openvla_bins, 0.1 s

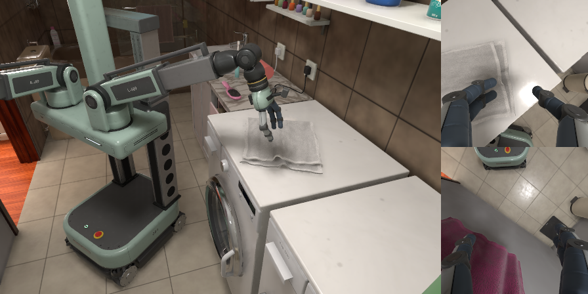R -842 133 798, -1 82 57, 84 32 -44, 126, tips 0 -75 146, 12 74 147, -12 74 147. L 168 -52 931, 36 83 42, -41 55 -73, 59, tips 0 38 145, 12 -37 146, -12 -37 146. Camera 1497, 1 -82 -57

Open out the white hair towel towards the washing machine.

128 128 128 128 128 128 255 128 128 128 128 128 128 128 128 128 137 125 131 126 123 124 120 128 128 128 128 128 128 128 128 128
